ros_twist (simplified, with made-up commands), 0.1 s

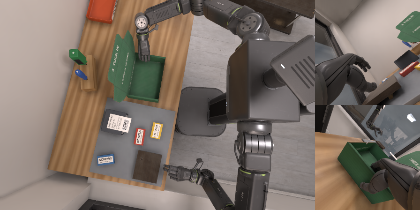R 485 -228 862, -2 14 -99, -16 98 14, 22, tips 14 26 104, 18 61 106, 4 59 105, -11 55 101, -23 57 91. L 340 367 914, 87 -14 -47, -47 7 -88, 38, tips 12 -14 105, 20 -65 105, 5 -65 105, -8 -34 56, -18 -33 50. Base. Camera 420 180 1865, -1 -13 -99, -100 -6 2

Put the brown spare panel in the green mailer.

right_twist: {linear: {x: -0.009, y: -0.003, z: 0.180}, angular: {x: 0.00, y: 0.00, z: 0.00}}
right_gripper: {position: 0.055}
right_thumb: {thumb_x: 0.005, thumb_y: -0.056, thumb_z: 0.001}
right_index: {index_x: 0.000, index_y: 0.056, index_z: 0.001}
right_middle: {middle_x: 0.000, middle_y: 0.049, middle_z: -0.004}
right_ring: {ring_x: 0.000, ring_y: 0.063, ring_z: 0.000}
right_little: {little_x: -0.002, little_y: 0.071, little_z: 0.003}
left_twist: {linear: {x: 0.082, y: 0.047, z: -0.175}, angular: {x: 0.00, y: 0.00, z: 0.00}}
left_gripper: {position: 0.038}
left_thumb: {thumb_x: 0.002, thumb_y: -0.062, thumb_z: 0.000}
left_index: {index_x: 0.000, index_y: 0.028, index_z: 0.000}
left_middle: {middle_x: 0.000, middle_y: 0.025, middle_z: 0.000}
left_ring: {ring_x: 0.000, ring_y: 0.000, ring_z: 0.000}
left_little: {little_x: 0.000, little_y: 0.000, little_z: 0.000}
cmd_vel: {linear: {x: 0.000, y: 0.000}, angular: {z: 0.00}}
